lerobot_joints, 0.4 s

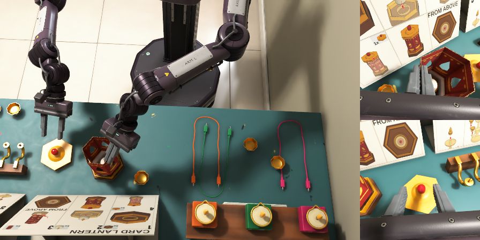R joints 40 42 -33 89 -40 -44 -105, 709 -256 912, 78 4 -62, 5 -100 0, 46. L joints 89 10 -88 57 -48 -19 -74, 756 -29 968, 66 -27 -70, -38 -93 0, 1. Torso joints 672. Camera 1007 241 2035, -37 -7 -92, -24 97 2
{"right_j1.pos": 40.3, "right_j2.pos": 41.8, "right_j3.pos": -33.4, "right_j4.pos": 89.2, "right_j5.pos": -39.6, "right_j6.pos": -44.2, "right_j7.pos": -104.8, "right_grip.pos": 42, "left_j1.pos": 88.8, "left_j2.pos": 10.5, "left_j3.pos": -87.6, "left_j4.pos": 57.0, "left_j5.pos": -47.7, "left_j6.pos": -18.7, "left_j7.pos": -74.0, "left_grip.pos": 1, "t1.pos": 672.3}

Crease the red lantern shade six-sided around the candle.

{"right_j1.pos": 40.3, "right_j2.pos": 41.7, "right_j3.pos": -33.4, "right_j4.pos": 89.2, "right_j5.pos": -39.5, "right_j6.pos": -44.1, "right_j7.pos": -104.8, "right_grip.pos": 42, "left_j1.pos": 87.8, "left_j2.pos": 10.3, "left_j3.pos": -88.1, "left_j4.pos": 56.8, "left_j5.pos": -46.8, "left_j6.pos": -19.5, "left_j7.pos": -73.9, "left_grip.pos": 0, "t1.pos": 672.3}
